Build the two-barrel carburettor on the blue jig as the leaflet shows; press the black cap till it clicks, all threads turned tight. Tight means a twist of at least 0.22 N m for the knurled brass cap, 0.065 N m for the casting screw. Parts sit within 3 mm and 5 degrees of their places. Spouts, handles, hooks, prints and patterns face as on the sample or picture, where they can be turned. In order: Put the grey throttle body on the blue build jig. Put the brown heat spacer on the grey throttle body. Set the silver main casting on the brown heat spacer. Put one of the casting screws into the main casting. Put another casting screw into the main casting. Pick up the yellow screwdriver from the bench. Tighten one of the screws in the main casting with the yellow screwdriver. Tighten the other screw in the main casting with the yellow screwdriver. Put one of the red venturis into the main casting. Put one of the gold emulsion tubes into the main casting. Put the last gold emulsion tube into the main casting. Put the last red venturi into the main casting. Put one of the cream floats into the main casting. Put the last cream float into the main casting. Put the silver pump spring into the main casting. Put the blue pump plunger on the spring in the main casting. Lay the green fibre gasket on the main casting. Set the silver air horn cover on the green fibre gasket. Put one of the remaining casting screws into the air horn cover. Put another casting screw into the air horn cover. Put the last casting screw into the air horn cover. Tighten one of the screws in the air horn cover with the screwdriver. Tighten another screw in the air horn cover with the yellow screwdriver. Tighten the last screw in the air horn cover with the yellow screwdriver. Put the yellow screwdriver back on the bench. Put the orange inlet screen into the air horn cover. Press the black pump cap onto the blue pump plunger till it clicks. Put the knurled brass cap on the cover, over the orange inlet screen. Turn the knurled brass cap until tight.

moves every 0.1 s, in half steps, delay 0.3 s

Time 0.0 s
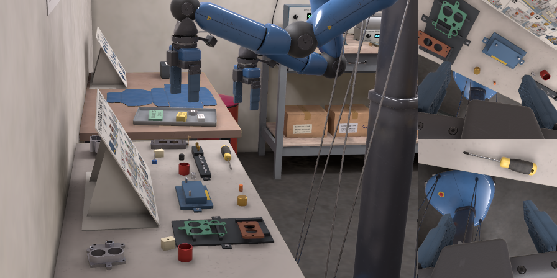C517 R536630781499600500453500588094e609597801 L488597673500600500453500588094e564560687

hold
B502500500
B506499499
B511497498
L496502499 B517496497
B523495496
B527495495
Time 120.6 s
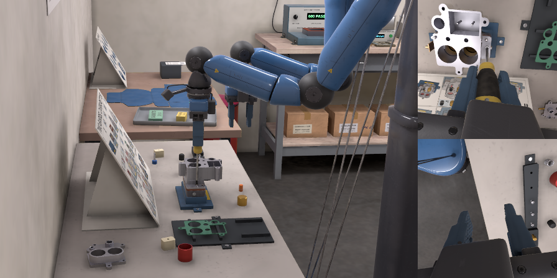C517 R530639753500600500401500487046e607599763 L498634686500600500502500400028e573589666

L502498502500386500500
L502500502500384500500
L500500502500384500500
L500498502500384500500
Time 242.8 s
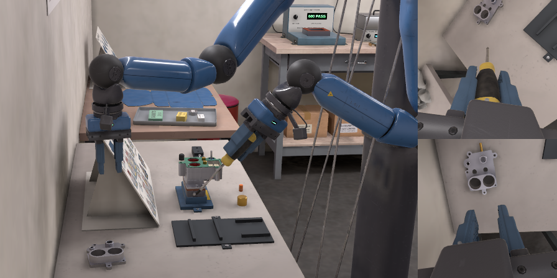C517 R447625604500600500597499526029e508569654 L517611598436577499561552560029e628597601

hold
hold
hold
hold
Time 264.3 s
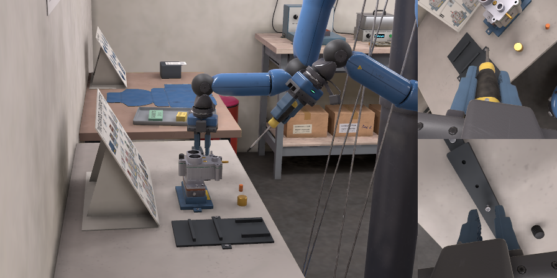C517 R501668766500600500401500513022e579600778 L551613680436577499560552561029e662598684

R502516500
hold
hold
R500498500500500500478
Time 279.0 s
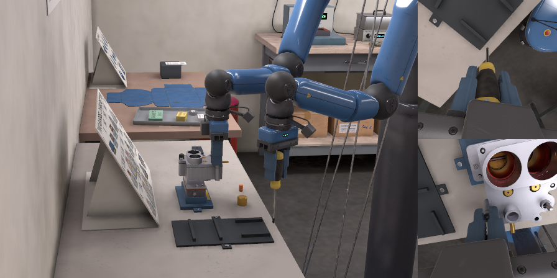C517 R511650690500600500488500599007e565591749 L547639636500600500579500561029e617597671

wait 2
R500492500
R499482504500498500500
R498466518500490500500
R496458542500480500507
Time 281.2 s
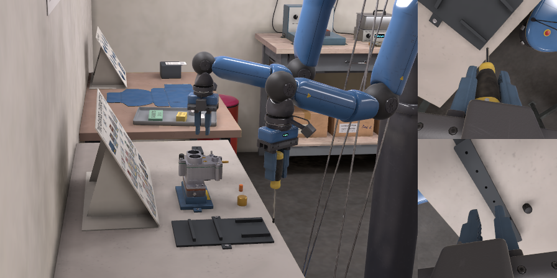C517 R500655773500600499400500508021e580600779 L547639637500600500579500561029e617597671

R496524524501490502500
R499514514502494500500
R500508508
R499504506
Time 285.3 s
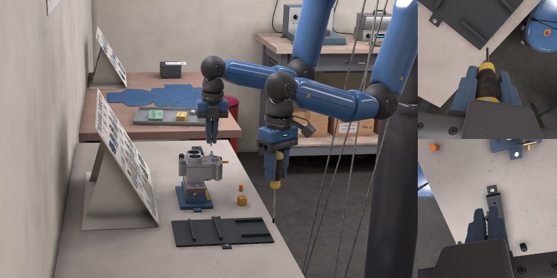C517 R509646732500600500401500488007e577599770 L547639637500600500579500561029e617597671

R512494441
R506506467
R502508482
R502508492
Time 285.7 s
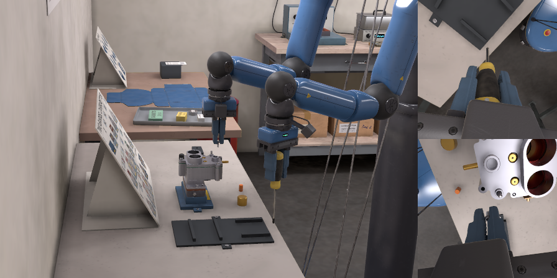C517 R513641710500600500401500488007e572597761 L547639636500600500579500561029e617597671

R500506498
R502504500
hold
hold
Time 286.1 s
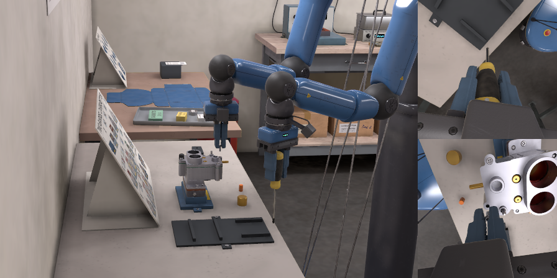C517 R513642707500600500401500488007e572596760 L547639637500600500579500561029e617597671

hold
R500510500
R500520500
R500522500
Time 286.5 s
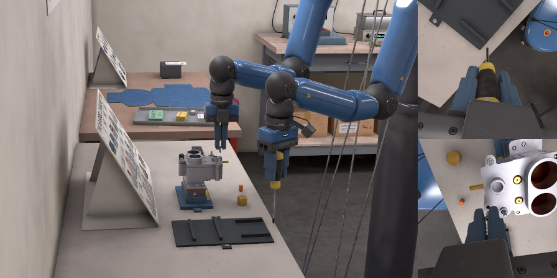C517 R514643707500600500401500488007e572596760 L547639636500600500579500561029e617597671

R500516500
R500508500
R500502500
hold
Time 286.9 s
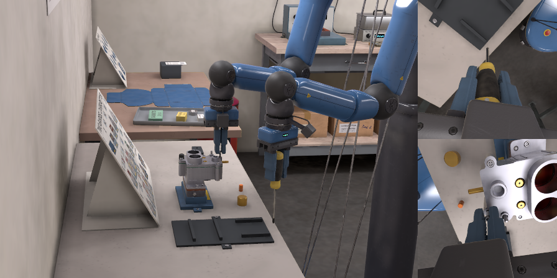C517 R513647707500600500401500488007e572597760 L547639636500600500579500561029e617597671

hold
R500506500
R500512500
hold
hold
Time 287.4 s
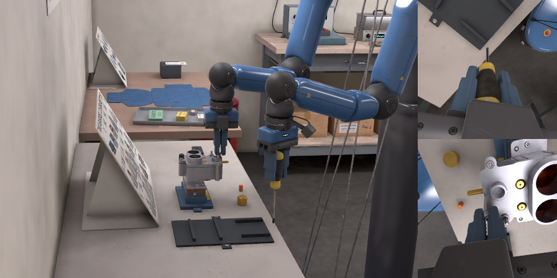C517 R513648707500600500401500488007e572597761 L547639636500600500579500561029e617597671

hold
R500500500500500500510
R500500500500500500507
hold
hold
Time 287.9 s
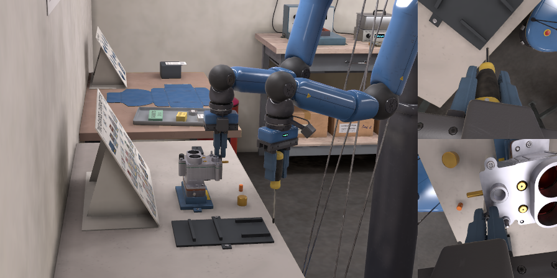C517 R513649707500600500401500488007e572597761 L547639636500600500579500561029e617597671

hold
R500498500
R500498500
R500484500
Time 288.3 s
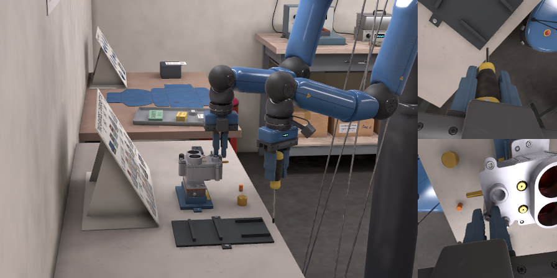C517 R513650707500600500401500488014e572597761 L547639637500600500579500561029e617597671

R500470500
R502472500
R502480500
R502486500
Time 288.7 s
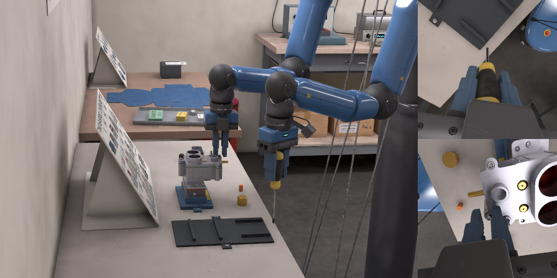C517 R513648707500600500401500488014e572597760 L547639636500600500579500561029e617597671

R500492500
hold
hold
R529508509 L480486514500480500500
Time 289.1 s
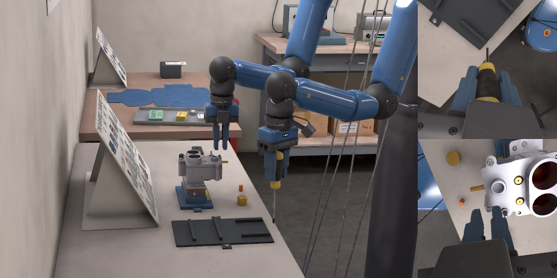C517 R514643707500600500401500488014e572596760 L547639636500600500579500561029e617597671

R560516517 L458472527500456500500
R585524523 L441460537500432498500
R595526525 L429454544500412500500
R579524522 L427452546500402500500
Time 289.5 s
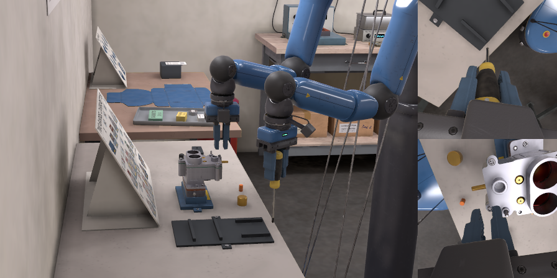C517 R518644708500600500401500488014e577598764 L544638638500600500572500570029e614596671

R554516513 L432454543500400500500
R531510508 L435458538500400500500
R519506505 L438460536502400500500
R512504501 L439460537501400502500
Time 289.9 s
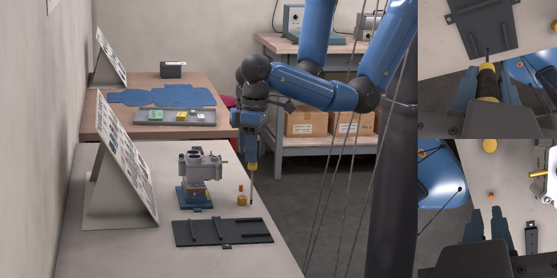C517 R536649712500600500401500488014e588601773 L529628648500600500513500599029e600591671

R508502502 L441462537500400502500
L443464537500400500500
L442464541500400500500
R500500500502500500500 L445470548500400500500
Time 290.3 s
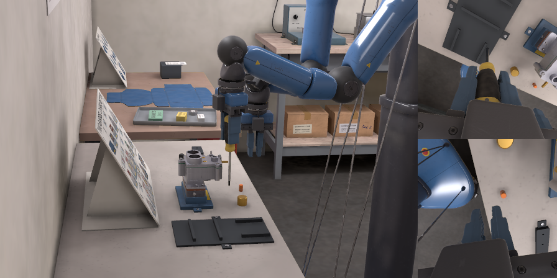C517 R539651713500600500401500488014e590601775 L515619656500600500442500581029e588584672

L448476553500400502500
L450484560500400502500
L455490567501400502500
L460500577501400502500
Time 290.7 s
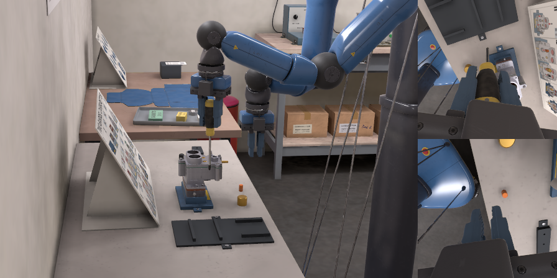C517 R540651713500600500401500488014e590601775 L504613664501600500404501528029e579577675

L463506582500402500500
L468508581500410500500
L472508573500422502500
L478506556500444502500
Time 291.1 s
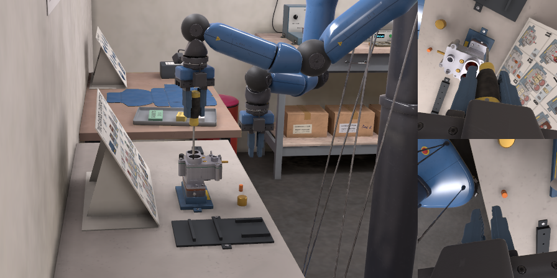C517 R540651713500600501401500488014e589601775 L493612681500600500416500446029e570568683

L485504537502464500500
L490502524502478500500
L494500515500486500500
L498500510500492500500
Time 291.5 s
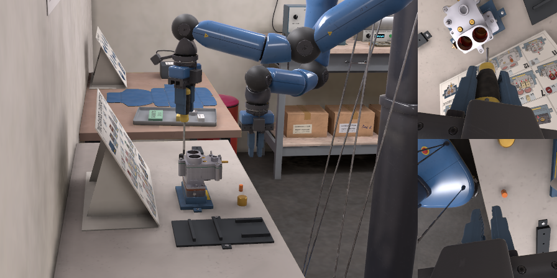C517 R540651714500600501401500488014e589601775 L487613696500600500453500412029e566562689

L499500506500496500500
hold
hold
hold
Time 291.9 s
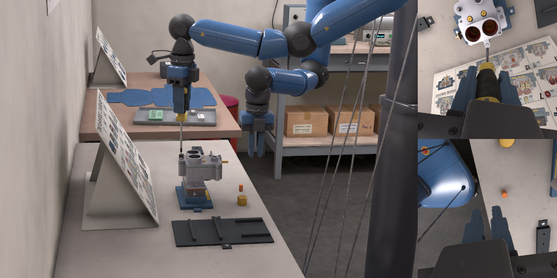C517 R540651713500600501401500488014e589601775 L486614699500600500462500407029e565560691

L500512498
L500522498500498500500
L500522498
L500514500
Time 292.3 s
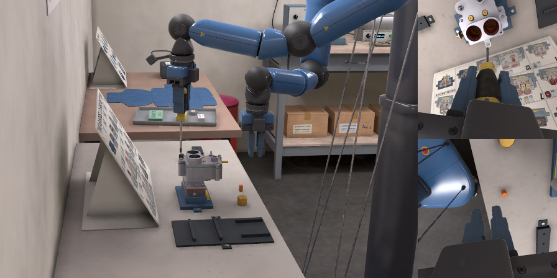C517 R540651713500600501401500488014e589601775 L485614699500600500462500407029e565560691

L502506500
L500502500
hold
hold
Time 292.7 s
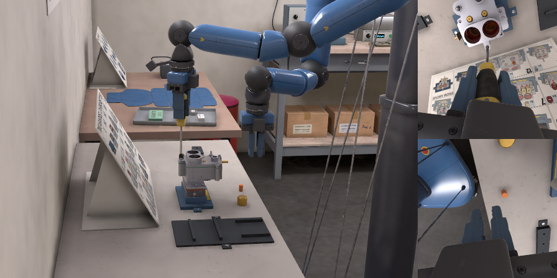C517 R540651713500600501401500488014e589601775 L485618699500600500463500407029e565560691

L500504500500546500500
L500504500500594500500
L500504500500610502500
L500504500500610500500
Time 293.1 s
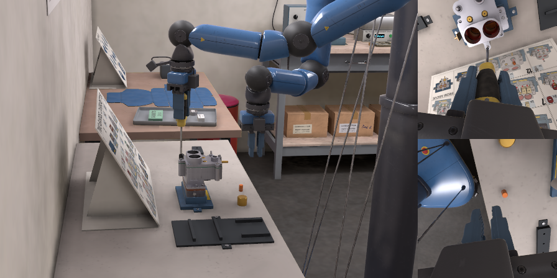C517 R540651713500600501401500488014e589601775 L486618699500600500463500407029e565560691

L500504502500612500500
L500504502500612500500
L500504502500612500500
L500502500502610500500
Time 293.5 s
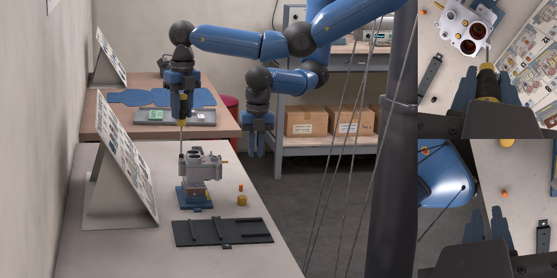C517 R540651713500600501401500488014e589601775 L486618699500600500405500467029e565560691

L502502500502610500500
L501502502500610500500
L501502502500612500500
L501502502500612498500
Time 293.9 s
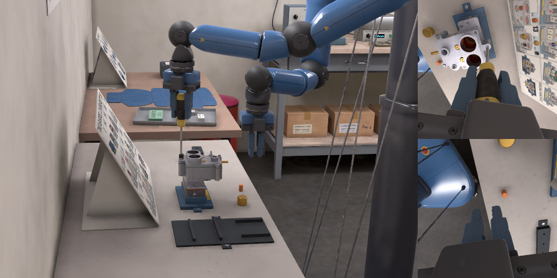C517 R540651713500600501401500488014e589601775 L485618699500600500412500548029e565560691

L502502500500610498500
L502502500500610498500
L502502500500610498500
L502502500500610498500
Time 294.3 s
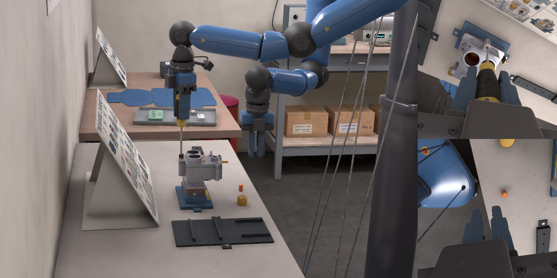C517 R540651713500600501401500488014e589601775 L485618699499600500478500598029e565560691

L504502501500610498500
L504502501500608498500
L502502499500610498500
L502502499500610498500
